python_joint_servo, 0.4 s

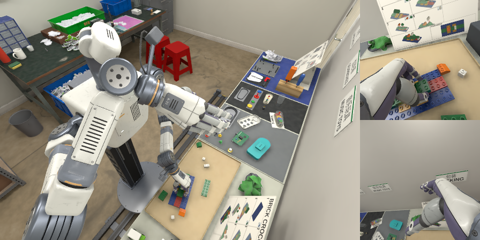R joints 112 29 -53 105 -105 88 -71, 485 6 724, 21 76 -62, 97 -24 4, 96, tips 15 -12 123, 21 106 124, 4 106 125, -13 107 122, -28 104 102. L joints 3 11 -50 109 -20 -71 77, 423 -25 42, 11 -34 -93, -96 -28 -1, 18, tips 15 -21 124, 15 -63 126, 7 -43 68, -10 -41 60, -21 -40 55. Torso joints 805. Base. Camera 610 -297 1052, -37 53 -77, 82 57 0
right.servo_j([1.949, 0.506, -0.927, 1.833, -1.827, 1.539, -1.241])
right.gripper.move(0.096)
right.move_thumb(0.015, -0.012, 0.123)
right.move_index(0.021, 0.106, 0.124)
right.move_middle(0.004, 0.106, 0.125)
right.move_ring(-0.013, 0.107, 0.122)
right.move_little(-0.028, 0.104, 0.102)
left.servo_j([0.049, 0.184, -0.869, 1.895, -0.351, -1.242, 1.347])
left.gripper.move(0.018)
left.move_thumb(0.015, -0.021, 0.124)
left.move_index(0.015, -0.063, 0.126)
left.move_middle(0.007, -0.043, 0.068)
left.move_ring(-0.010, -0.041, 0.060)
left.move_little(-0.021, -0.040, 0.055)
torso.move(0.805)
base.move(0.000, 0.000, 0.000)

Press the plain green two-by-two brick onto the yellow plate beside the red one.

right.servo_j([1.947, 0.506, -0.928, 1.831, -1.827, 1.537, -1.243])
left.servo_j([0.044, 0.184, -0.869, 1.869, -0.355, -1.221, 1.354])
left.gripper.move(0.001)
left.move_thumb(0.017, -0.046, 0.117)
left.move_index(0.020, -0.039, 0.116)
left.move_middle(0.007, -0.044, 0.066)
left.move_ring(-0.010, -0.041, 0.059)
left.move_little(-0.021, -0.040, 0.054)
